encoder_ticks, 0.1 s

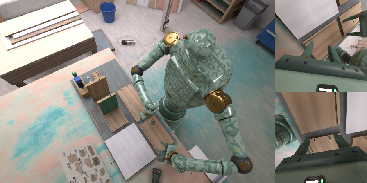R joints 62 2 -84 90 94 -115 25, 365 63 72, 0 0 -100, 99 14 0, 80. L joints 34 78 -50 111 123 -65 1, 379 302 128, 8 -58 -81, -56 -70 44, 48. Torso joints 370. Base. Camera 609 320 1183, -22 -39 -89, -90 43 4
2752,2067,1087,3068,3119,742,2335,80,2434,2932,1478,3310,3448,1308,2063,48,370,0,0,2048

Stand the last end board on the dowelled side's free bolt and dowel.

2752,2067,1087,3067,3118,742,2335,80,2343,2986,1461,3248,3604,1389,2017,60,370,0,0,2048
